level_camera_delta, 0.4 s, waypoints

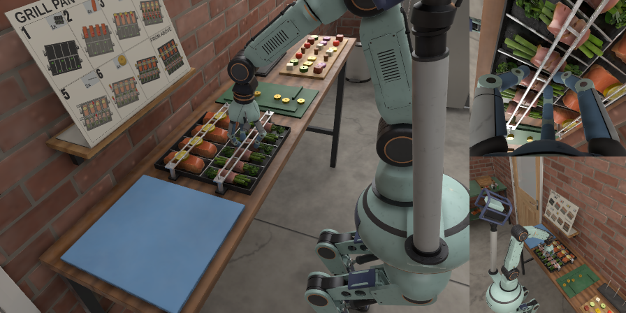R -35 636 882, -9 100 4, -89 -10 45, 35, tips 0 -41 147, 15 10 149, -14 9 149. Base. Camera 692, -6 62 78, 100 10 0

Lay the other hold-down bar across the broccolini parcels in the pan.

R502489501500499500508t500513500i509504498m487506497 B500500500
